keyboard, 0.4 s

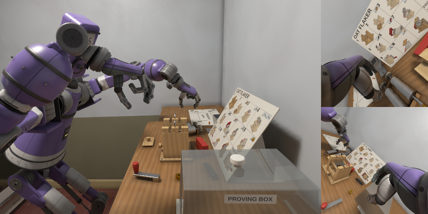R -73 119 541, 20 98 7, 92 -21 34, 38, tips 15 20 124, 24 73 125, 6 73 125, -10 41 66. L 138 261 1015, -1 93 36, -100 -3 5, 54, tips 15 -12 125, 24 -81 125, 6 -81 125, -10 -40 66. Base. Camera 437, -1 25 97, 100 6 0

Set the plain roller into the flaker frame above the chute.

L> a12 f32 w25 k10 e26 l7 x11 thumb 0 -5 -1 index -1 3 0 middle 0 3 0 ring 0 0 -1
